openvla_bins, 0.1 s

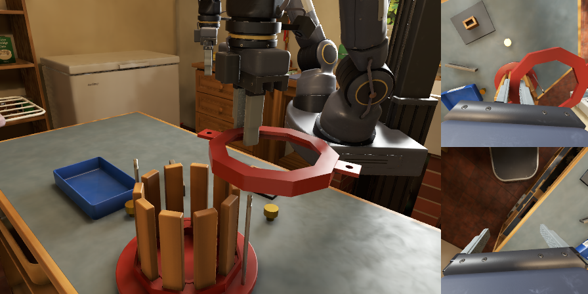R -37 -249 972, -3 92 40, -1 40 -92, 110. L 37 -20 449, -3 91 41, 42 38 -82, 20. Base. Camera 1180, 3 -92 -40

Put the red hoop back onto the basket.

128 128 128 128 128 128 255 110 129 130 128 128 128 23 128 128 128
